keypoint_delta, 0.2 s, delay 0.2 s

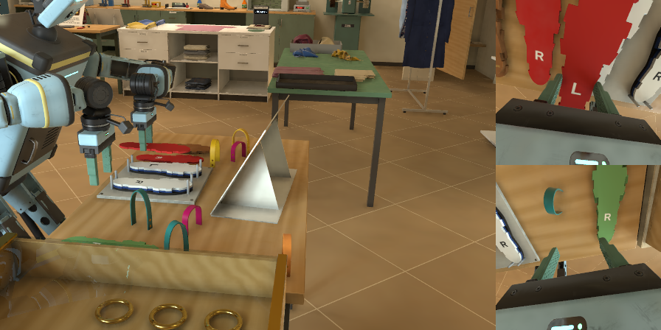R -361 474 1169, 0 100 1, -12 1 -99, 76. L -337 546 1623, 0 100 0, -12 0 -99, 59. Base. Camera 636, 1 35 93, 100 -2 0

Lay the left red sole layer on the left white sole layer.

R500500500 L539501451503500513499501486 B500500500
